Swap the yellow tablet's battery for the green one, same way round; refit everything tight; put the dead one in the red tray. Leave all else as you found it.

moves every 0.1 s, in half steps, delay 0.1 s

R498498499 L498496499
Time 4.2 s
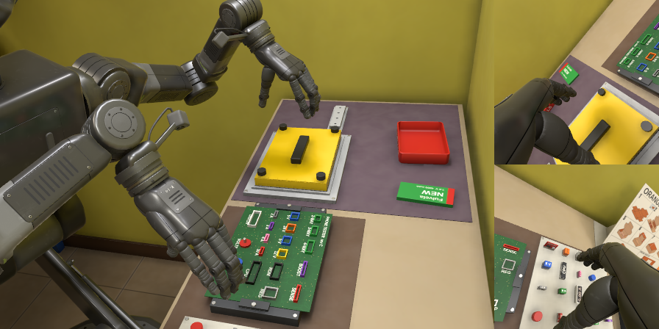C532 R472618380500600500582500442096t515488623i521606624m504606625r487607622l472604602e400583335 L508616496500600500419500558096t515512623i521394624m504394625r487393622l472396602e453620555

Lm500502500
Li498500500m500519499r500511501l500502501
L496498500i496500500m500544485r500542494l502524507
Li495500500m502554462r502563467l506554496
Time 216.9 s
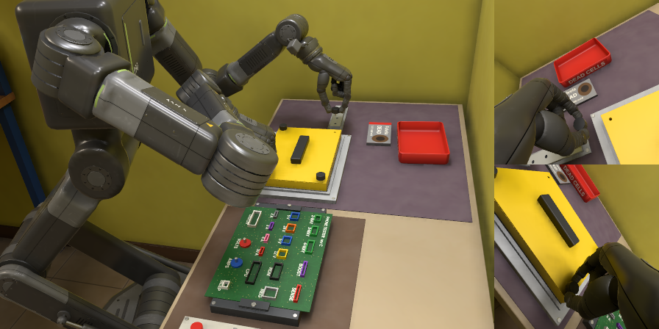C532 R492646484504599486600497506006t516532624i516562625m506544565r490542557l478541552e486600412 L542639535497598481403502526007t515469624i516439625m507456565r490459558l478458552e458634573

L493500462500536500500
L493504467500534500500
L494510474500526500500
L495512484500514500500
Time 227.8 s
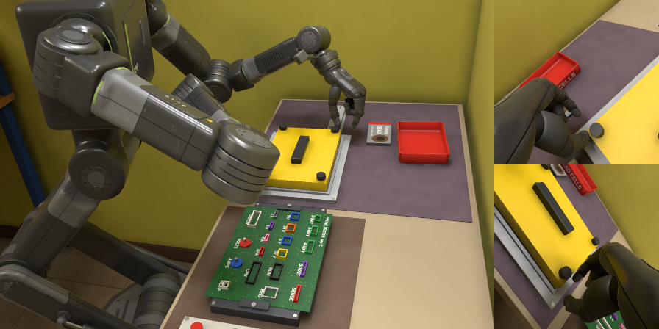C532 R489646478504599485600497506012t515528624i515566625m507544574r490540566l479539560e487596409 L546646527491598483417502556012t515472624i515434625m507456574r490460566l479461560e465630575

R499498502 L496500503
R499498502 L497500505
L498498504
hold
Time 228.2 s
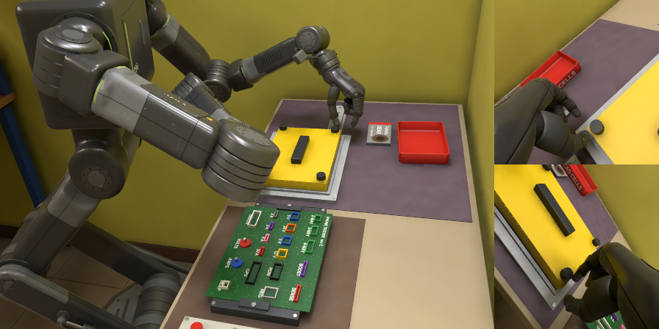C532 R489646479504599485600497506012t515528624i515566625m507544574r490540566l479539560e487596410 L546646528491598483417502555012t515472624i515434625m507456574r490460566l479461560e465630576

hold
R500494500t500493500i500507500 L498490499t500507500i500493500
R500488500t500487500i500512500 L500480500t500513500i500488500
R502482496t500483500i500516500 L505470503501498498500t500517500i500484500
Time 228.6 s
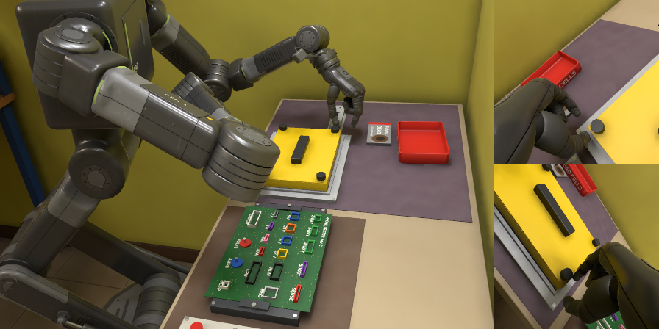C532 R489645479504599485600497506018t515524624i515570625m507544574r490540566l479539560e487596410 L546645528491598482417502555018t515476624i515430625m507456574r490460566l479461560e465630576

R506478489504500502500t500484500i500516500 L513466509504494497500t500517500i500484500
R517476477508502502500 L531474519508488498500
R528474465512504502500 L547486526511482497500
R539478453515506502500t500498500 L559498530514478496500
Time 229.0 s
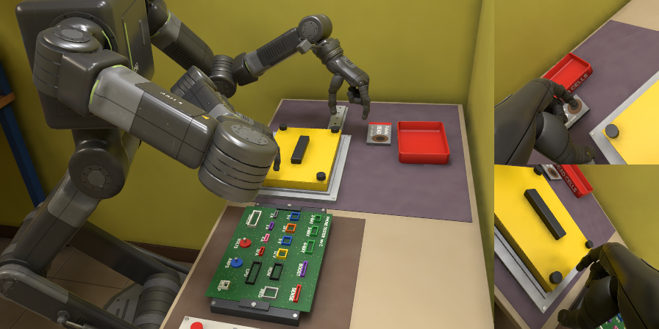C532 R492641477502599489600498505045t515506624i515588625m506544574r490540566l479539560e486593406 L551640531493599486414501551045t515494624i515412625m507456574r490460566l479461560e468627576

R547480448517506502500e452456412 L562500532514476496500
R550478447512504502500 L563500535515476494500
R551474448509502500500 L560500536513476493500
R549472452 L552506531512480495500
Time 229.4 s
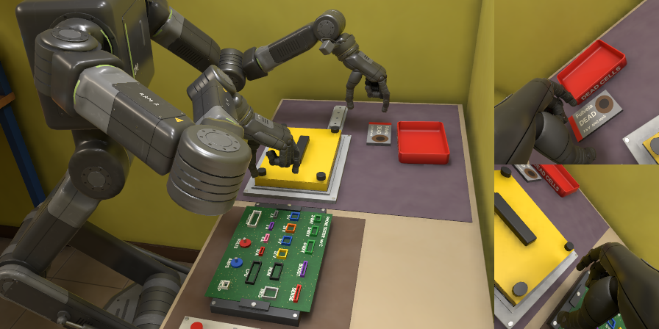C532 R501637466500600498600500501046t515505624i515589625m506544574r490540566l479539560e478585389 L564640538497600495407500536047t515496624i515412625m507456574r490460566l479461560e475623575

R548472454 L541514525509484496500
R546470457500500500500 L526528514506490497500
R541474463 L510536508
R530480475 L499532502
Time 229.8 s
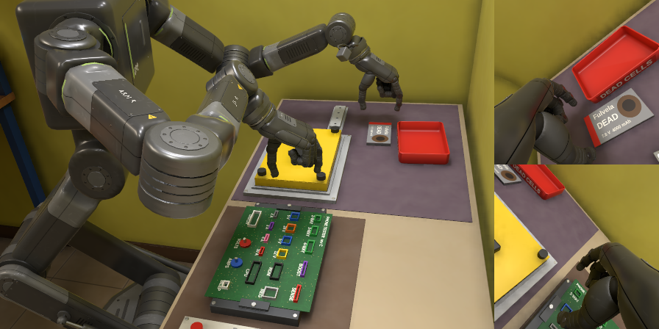C532 R511632457500600500600500501046t515505624i515589625m506544574r490540566l479539560e470578380 L572645543500600500404500526047t515496624i515412625m507456574r490460566l479461560e478620573

R519488483 L497522501
R507494492 L498512499
hold
hold
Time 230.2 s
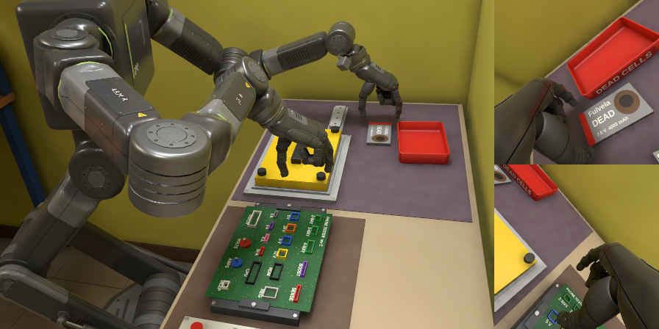C532 R515630454500600500600500501046t515505624i515589625m506544574r490540566l479539560e467576378 L572649543500600500404500526047t515496624i515412625m507456574r490460566l479461560e477621573

R499498502
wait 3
R498498499 L498496499
L499496497
hold
hold
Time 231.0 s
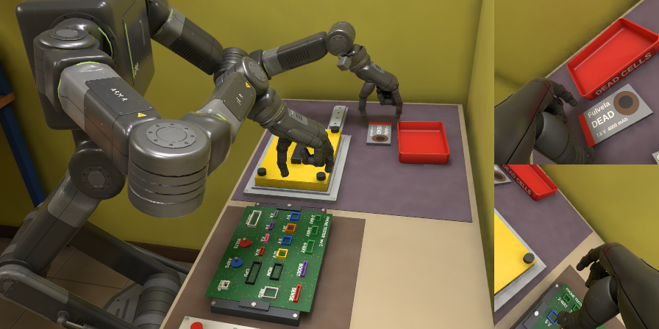C532 R515630454500600500600500501046t515505624i515589625m506544574r490540566l479539560e467575378 L572649542500600500404500526047t515496624i515412625m507456574r490460566l479461560e477621572

L499498502
R497498501
L499502502
L497510501
L497520501
L498528499
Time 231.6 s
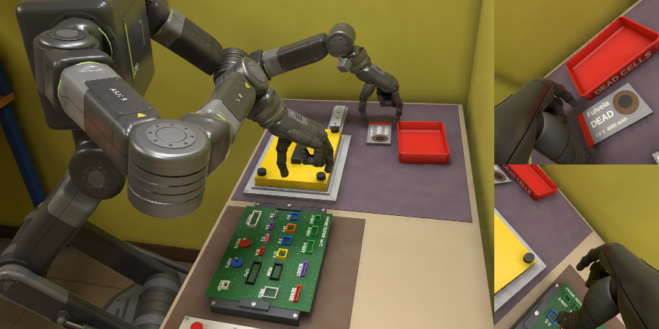C532 R515630454500600500600500501046t515505624i515589625m506544574r490540566l479539560e467576378 L572650542500600500404500526047t515496624i515412625m507456574r490460566l479461560e477621572

L499526502
L497520501
L499512502
hold
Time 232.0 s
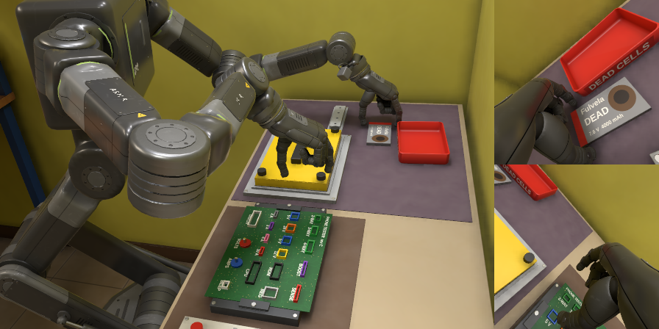C532 R515630454500600500600500501046t515505624i515589625m506544574r490540566l479539560e467576378 L572655542500600500404500526047t515496624i515412625m507456574r490460566l479461560e476623572

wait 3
Lt500496500i499502500
Lt500493500i499505500
Lt500493500i500505500
Lt500495500i500505500
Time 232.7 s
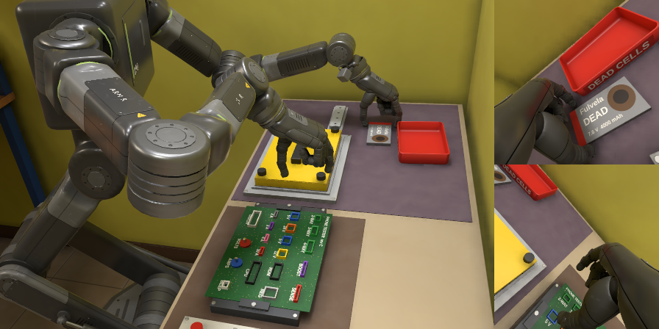C532 R515630454500600500600500501046t515505624i515589625m506544574r490540566l479539560e467576378 L572656542500600500404500526041t515491624i514414625m507456574r490460566l479461560e476623571

Lt500496500i500505500
Lt500496500i500505500
Li500505500
Lt501498500i501503500
Lt501491500i501510500m500500498r500500498l500500498
Lt501485499i502516499m500500497r500500497l501500497
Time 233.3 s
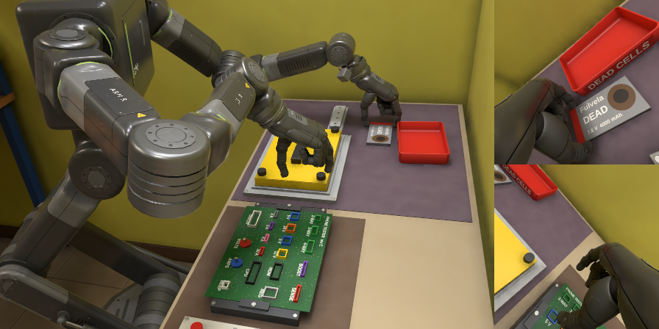C532 R515630454500600500600500501046t515505624i515589625m506544574r490540566l479539560e467576378 L572656542500600500404500526036t515487624i514416625m507456574r490460566l479461560e476623572

L497500501t501483498i502518498m500500497r500500497
L492500502t501482497i502519497m500500497r500500497l501499497
L486500504m500500497r500500497
L481498506m500500497r500500497l500500498
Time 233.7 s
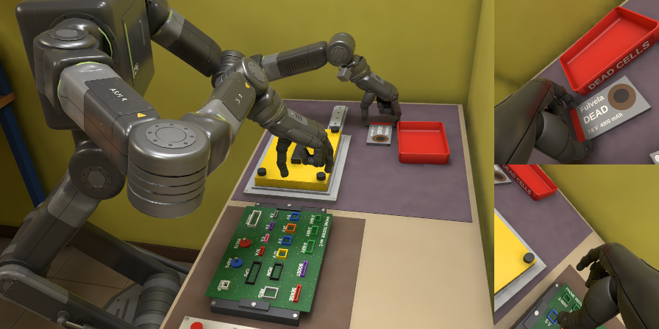C532 R515630454500600500600500501046t515505624i515589625m506544574r490540566l479539560e467576378 L572656542500600500404500526034t515485624i515418625m507456570r490460563l479461556e475623572

L476498507t501484498m500500497r500500497l500500498
L477498505
L482498504m500500497r500499497l500499498
L489498503
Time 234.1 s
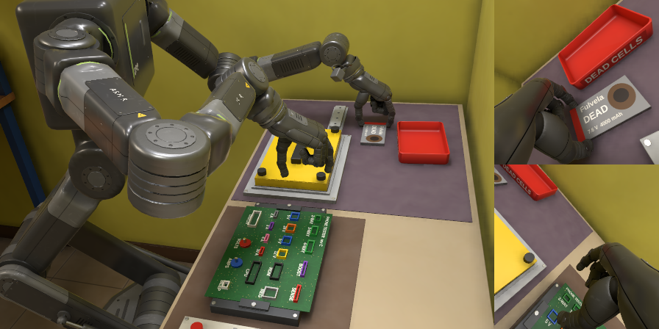C532 R515630454500600500600500501046t515505624i515589625m506544574r490540566l479539560e467576378 L568656543500600500403500526034t515485624i515418625m507456567r490460559l479460553e472625574

Lm500500497l500499498
Lm500499498r499499499
hold
hold
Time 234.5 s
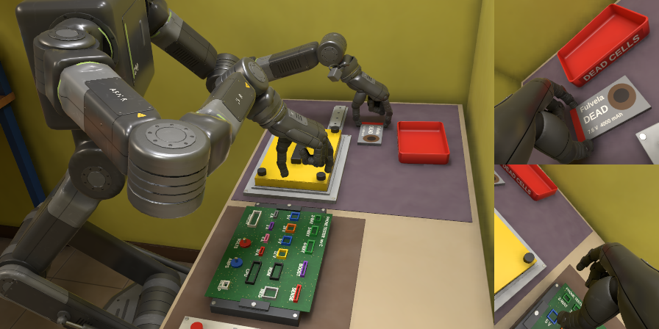C532 R515630454500600500600500501046t515505624i515589625m506544574r490540566l479539560e467576378 L566656543500600500404500526034t515486624i515418625m507455563r490458557l478459551e471626574

Lt500490499i501510499
L499496502t500499500i500501500
Lt500501500i500499500
Lt500502500i500499500
Lt500502500i500498500
Lt500502500i500498500
Lt500507500i500494500m500501504r501501502l500501502
Li500496500m500502507r500501504l500502505
Li500498500m500502508
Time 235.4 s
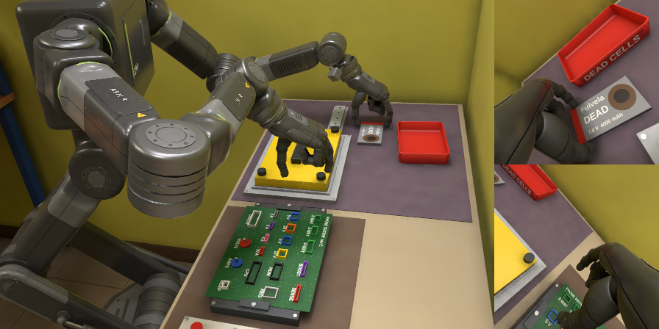C532 R515630454500600500600500501046t515505624i515589625m506544574r490540566l479539560e467576378 L567655544500600500404500526041t515491625i515413625m507455564r490459557l478459552e471625574

Lm500500506r500500506
Lm500499504l501500502
Lr500500504
L498496495m500500502l501500502
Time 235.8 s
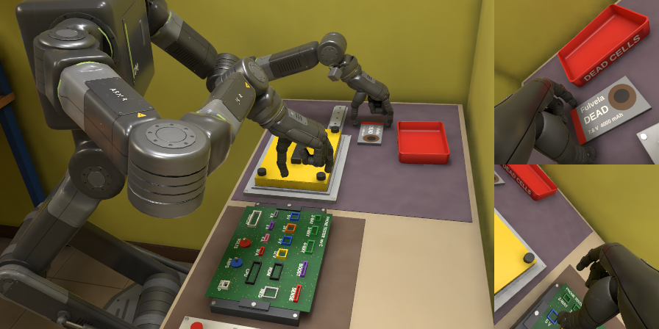C532 R515630454500600500600500501046t515505624i515589625m506544574r490540566l479539560e467576378 L567655544500600500404500526047t515495625i515411625m507456572r490460564l478461556e471625574

L495496484500502500500l500500502
L492496473
L488500464500502500500l500500501
L488500459500502500500
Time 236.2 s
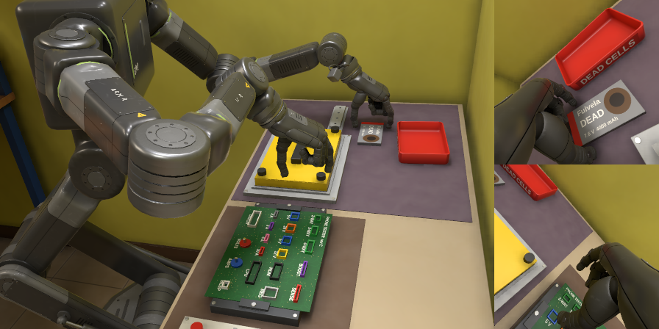C532 R515630454500600500600500501046t515505624i515589625m506544574r490540566l479539560e467576378 L566655541500600500404500527047t515495624i515411625m507456574r490460566l479461559e472626573

L488500464
L492500477
L495500488
hold
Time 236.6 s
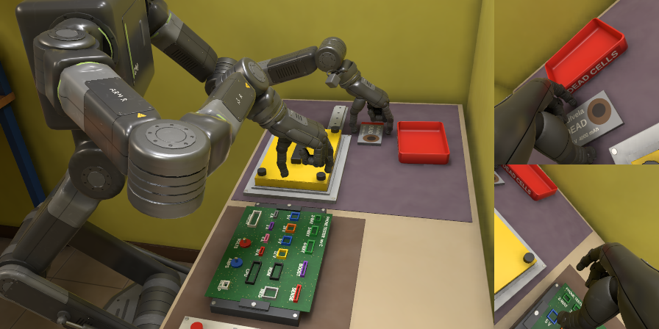C532 R515630454500600500600500501046t515505624i515589625m506544574r490540566l479539560e467576378 L564656534500600500404500528047t515495624i515411625m507456574r490460566l479461559e471627570

hold
hold
Lt500496500i500506500
hold
Lt500496500i500506500
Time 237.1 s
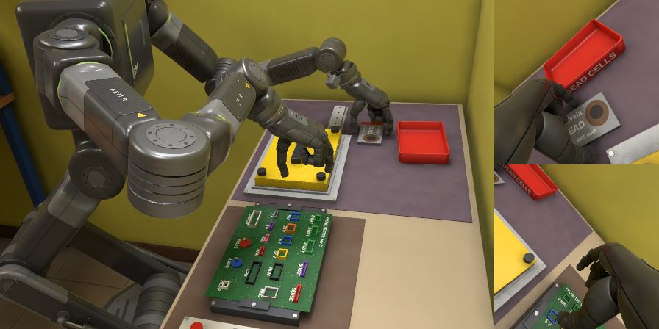C532 R515630454500600500600500501046t515505624i515589625m506544574r490540566l479539560e467576378 L564656533500600500404500528043t515493625i515414625m507456574r490460566l479461559e471627569

Lt500496500i500505500
Li500505500
Lt500496500i500505500
Lt500499500i500502500
Lt500491499i501510499m500500498r500500499l500500499
Lt501483498i502517498m500500497r500500497l501500497
Lt501480498i502520497m500500497
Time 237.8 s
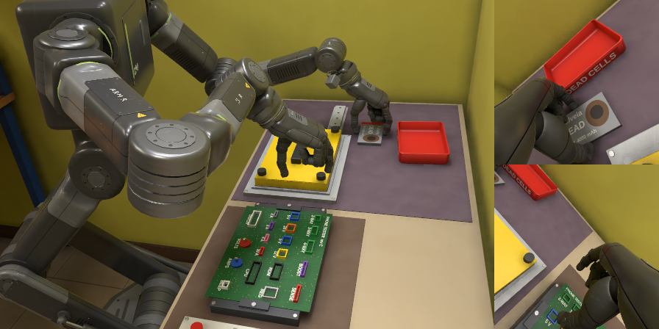C532 R515630454500600500600500501046t515505624i515589625m506544574r490540566l479539560e467576378 L564656533500600500404500528036t515489624i515420625m507456574r490460566l479461559e471627569

Lt501479497i502522496m500500497r500500497l501499497
L497494501m500500497r500500497
L497486501m500500497l500500498
L499474502m500500497r500500497l500500498
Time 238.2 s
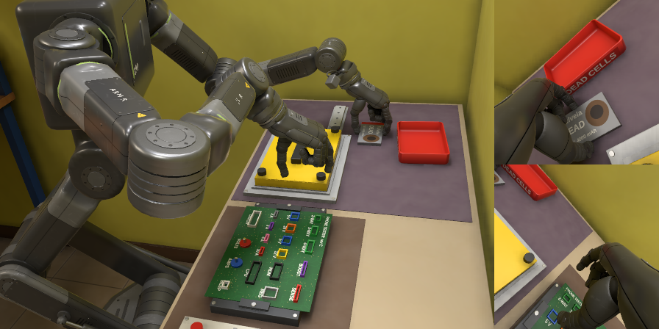C532 R515630454500600500600500501046t515505624i515589625m506544574r490540566l479539560e467576378 L564656533500600500404500528034t515488624i515421625m507456570r490460562l479460555e471627569

L502462501
L503450499m500500497r500499497l500499498
L513450489
L532460472500498500500m500500497r500499498e544464495
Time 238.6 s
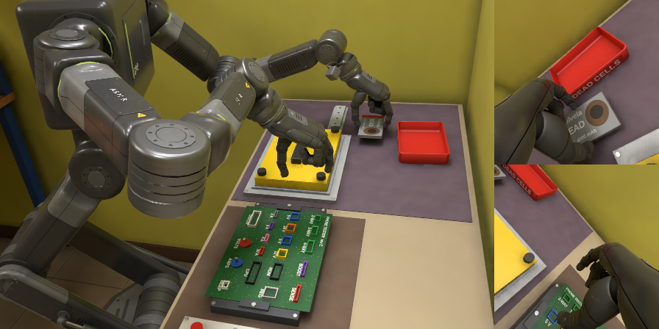C532 R515630454500600500600500501046t515505624i515589625m506544574r490540566l479539560e467576378 L564649533500600500404500528034t515488624i515421625m507456566r490459559l479460553e473625570

Re500494500 L551478457500496500500m500499498l500499499e557448492
L569490449500494500500e562440470
L576496441500494500500m500499499r499499499l500499499
L576498437501494498500
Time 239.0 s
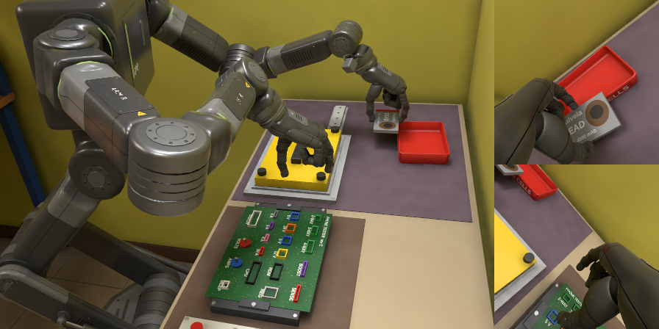C532 R515630454500600500600500501046t515505624i515589625m506544574r490540566l479539560e467575378 L574644526500600500403500526035t515488624i515421625m507455563r490459557l478459551e484616567

L565496444
R497498501 L548496458499498497500
L529496477
L512498491498498499500
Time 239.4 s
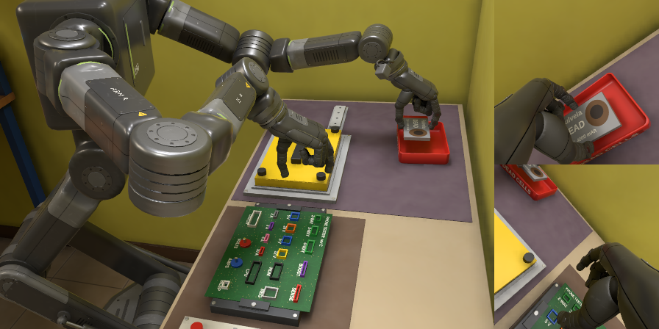C532 R515630454500600500600500501046t515505624i515589625m506544574r490540566l479539560e467575378 L588644514500600501403499523035t515488624i515421625m507455563r490458556l478458551e493604553

hold
L497498501
L497496501501500498500
hold
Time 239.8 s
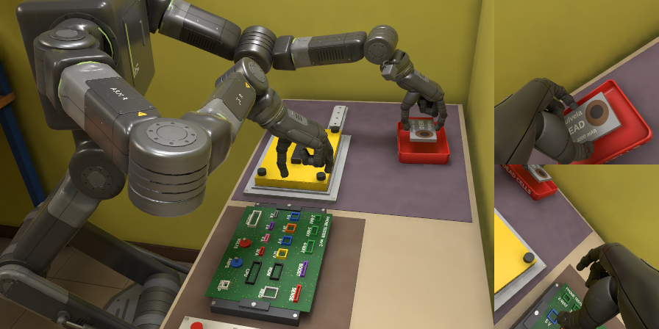C532 R515630454500600500600500501046t515505624i515589625m506544574r490540566l479539560e467575378 L590644513500600500402500522035t515488624i515421625m507455563r490458556l478458551e494602550

hold
L496506503
L498516504
L498528504
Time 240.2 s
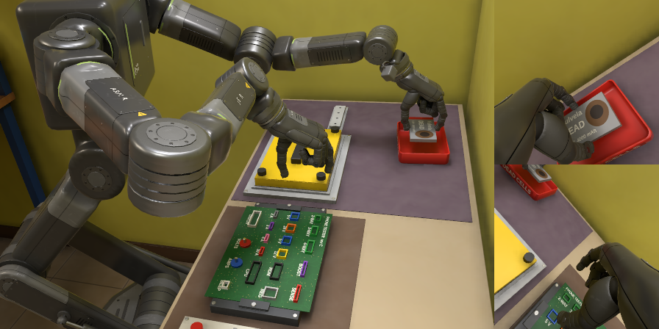C532 R515630454500600500600500501046t515505624i515589625m506544574r490540566l479539560e467575377 L590645513500600500402500522035t515488624i515421625m507455563r490458556l478458551e494602550

L499532502
L497532501
L497524501
L497514501
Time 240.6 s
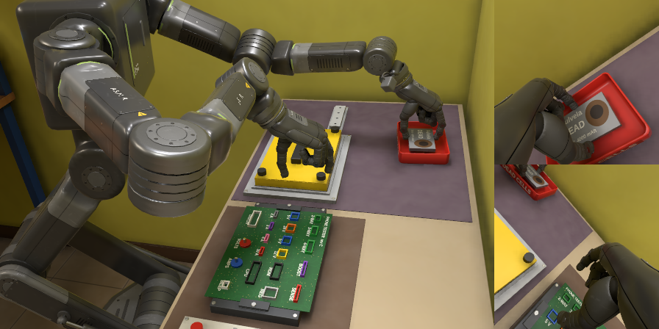C532 R515630454500600500600500501046t515505624i515589625m506544574r490540566l479539560e467575377 L589652513500600500402500522035t515488624i515421625m507455563r490458556l478458551e493603549

L498508504
hold
hold
hold
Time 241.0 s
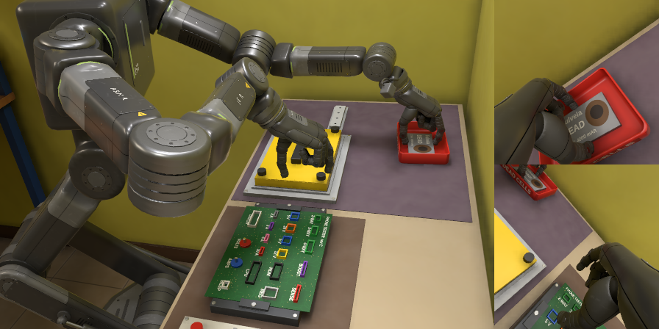C532 R515630454500600500600500501046t515505624i515589625m506544574r490540566l479539560e467575377 L589654513500600501402500522035t515488624i515421625m507455563r490458556l478458551e493604549

L497494501t501489499i501511499
L497492501t500499500i500501500
Lt500501500i500499500
L499492502t500501500i500499500
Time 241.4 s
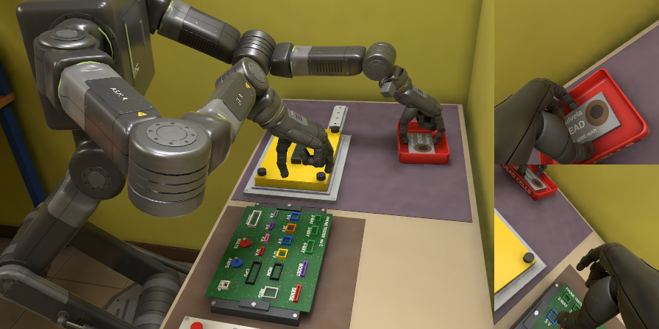C532 R515630454500600500600500501046t515505624i515589625m506544574r490540566l479539560e467575377 L589654513500600500402500522036t515489624i515420625m507455563r490458556l478458551e493604549

L499486502t500502500i500498500
L498478504t500503500i500497500m500500501
L495464504i500496500m500501505r500502503l500501501
L493452505497500501500m500502507r500502506l501502505
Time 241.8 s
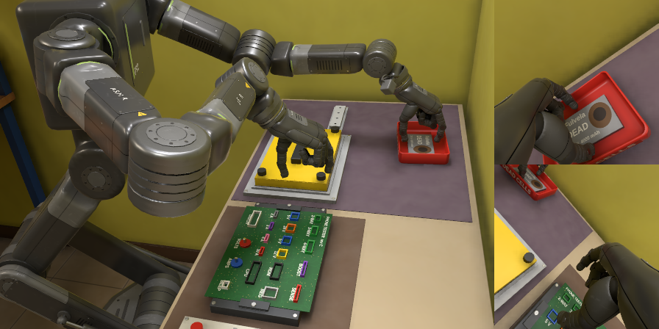C532 R515630454500600500600500501046t515505624i515589625m506544574r490540566l479539560e467575377 L590651513500600500402500522040t515491624i515417625m507455563r490458556l478458551e493603549

L479444509497502501500m500501507l500501504
L461444517495504502500m500500506l501501506
L440442526494504503500r500500502
L429442534491506504500r500500502l501501503e475530571
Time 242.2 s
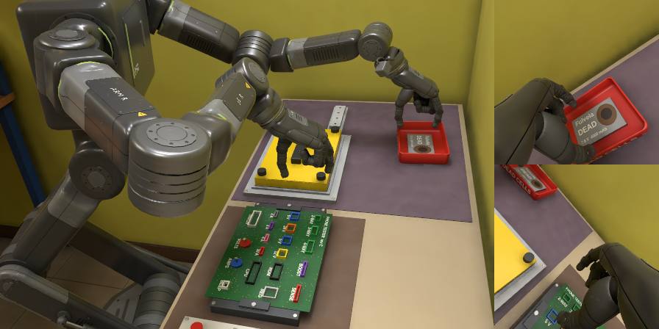C532 R515630454500600500600500501046t515505624i515589625m506544574r490540566l479539560e467575377 L586641515500600499403501523042t515492624i515415625m507457572r490460562l478460556e492606554

L423442535491506504500m500500501r500500502e476522581
L427446533491506504500r500500502l500500501e477516572
L441458524494506503500r500500502
L461470517495504502500
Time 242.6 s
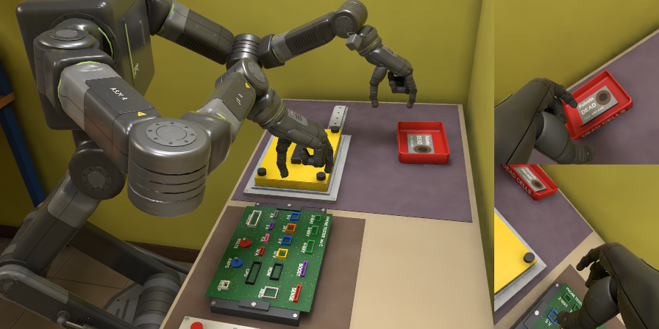C532 R515630454500600500600500501046t515505624i515589625m506544574r490540566l479539560e467575377 L571630521498600493404500527042t515493624i515415625m507456574r490460565l479461559e487612569

L479486509
L492494502
hold
hold
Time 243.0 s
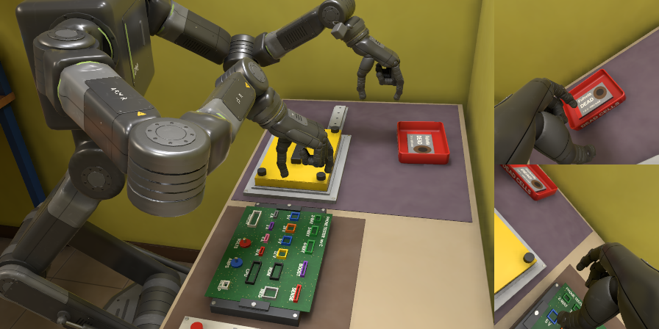C532 R515630454500600500600500501046t515505624i515589625m506544574r490540566l479539560e467575377 L566626523498600490404501528042t515493624i515415625m507457574r490460566l478461559e485613573

hold
hold
hold
hold
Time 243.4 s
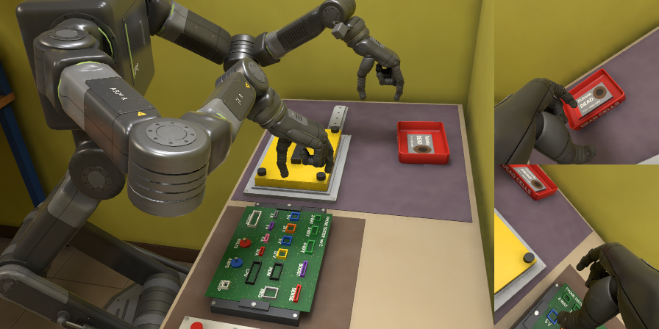C532 R515630454500600500600500501046t515505624i515589625m506544574r490540566l479539560e467575377 L566626523498600490404500529042t515493624i515415625m507457574r490460566l478461559e485613572

hold
hold
hold
hold
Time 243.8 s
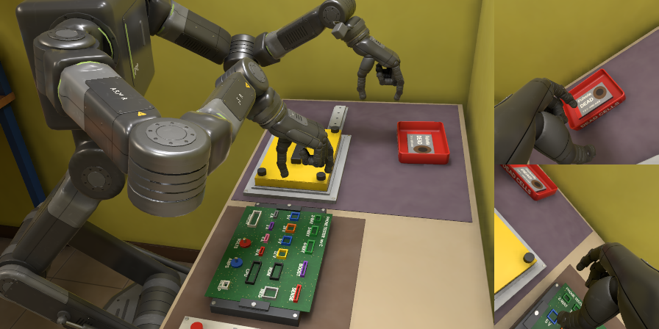C532 R515630454500600500600500501046t515505624i515589625m506544574r490540566l479539560e467575377 L566626523498600490404500529042t515493624i515415625m507457574r490460566l478461559e485613572

done
